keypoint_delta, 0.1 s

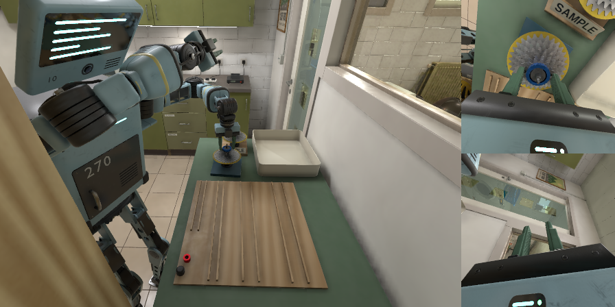R -50 109 843, 44 -2 90, -49 -84 22, 29. L -11 559 900, 0 100 1, 98 0 20, 53. Base. Camera 688, 1 55 83, 100 -1 0

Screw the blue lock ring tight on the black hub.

R500500500 L500500500482500496519500504 B500500500
